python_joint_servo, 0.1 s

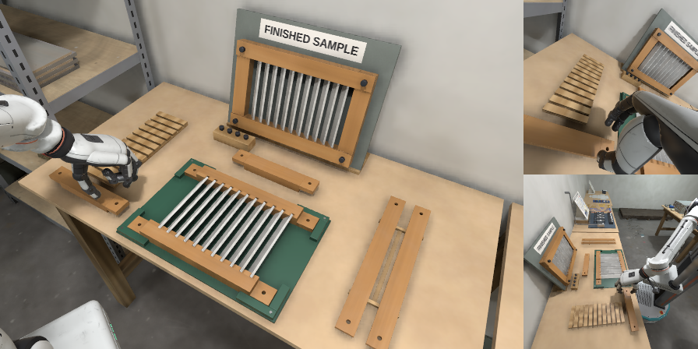R joints -67 -3 125 -51 53 67, 314 406 72, -10 0 -100, 98 17 -10, 53, tips 21 29 176, 34 103 178, 9 104 178, -14 57 94, -30 56 85. Torso joints 403. Base. Camera 283 -320 736, 40 58 -71, 82 -57 0
arm.servo_j([-1.173, -0.048, 2.174, -0.896, 0.930, 1.169])
arm.gripper.move(0.053)
arm.move_thumb(0.021, 0.029, 0.176)
arm.move_index(0.034, 0.103, 0.178)
arm.move_middle(0.009, 0.104, 0.178)
arm.move_ring(-0.014, 0.057, 0.094)
arm.move_little(-0.030, 0.056, 0.085)
torso.move(0.403)
base.move(0.000, 0.000, 0.000)

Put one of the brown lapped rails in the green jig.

arm.servo_j([-1.273, -0.012, 2.153, -0.954, 0.878, 1.207])
arm.move_ring(-0.014, 0.057, 0.093)
arm.move_little(-0.030, 0.056, 0.084)
